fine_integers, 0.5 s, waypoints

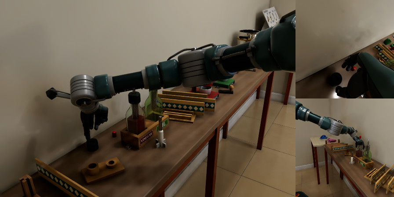R 620 -460 75, 10 1 -99, 2 -100 -1, 50, tips 15 15 124, 24 80 125, 6 80 125, -10 40 66, -22 39 60. Base. Camera 320 277 533, 12 -90 -41, -99 -11 -4
61976,-45952,7469,-31299,-262,-1632,5024,1491,1451,12426,2370,7977,12538,597,7973,12534,-997,4002,6617,-2161,3915,5980,0,0,0

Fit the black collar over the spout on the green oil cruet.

62281,-46371,2588,-31297,-145,-1724,5036,1502,1418,12429,2372,7958,12536,599,7960,12533,-1001,4005,6621,-2142,3915,5991,-10,-21,0
